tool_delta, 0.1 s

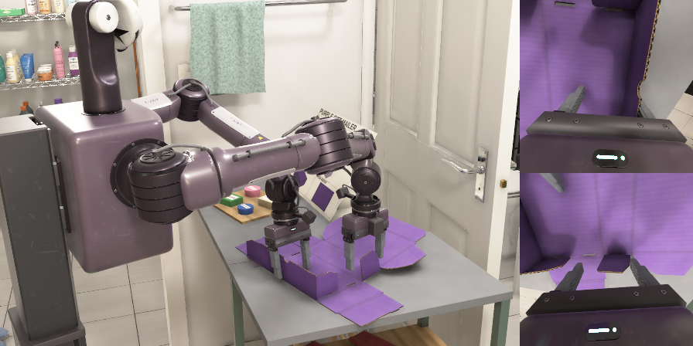R 229 654 1273, 1 100 0, 81 -1 58, 88. L 56 700 1322, 10 98 -15, -82 -1 -57, 80. Base. Camera 716, -1 32 95, 100 4 0

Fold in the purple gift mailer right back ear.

R500482491505501500499 L497503511495500500501 B500500500
